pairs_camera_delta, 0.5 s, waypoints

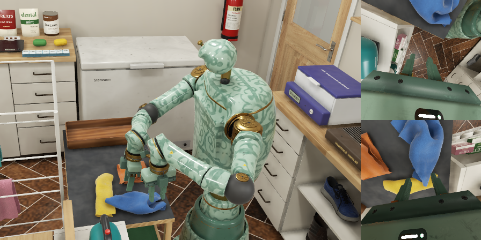R -201 244 1599, -22 86 46, 26 51 -82, 50. L -81 268 1449, -8 86 50, 90 -16 42, 31. Base. Camera 1132, 8 -86 -50

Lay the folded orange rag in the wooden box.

R: position x=+4 y=-31 z=+1 rotation rx=-1.4 ry=+7.8 rz=+3.0 | L: position x=+0 y=+0 z=+0 | base forward=+0 left=+0 turn_left=+0.0
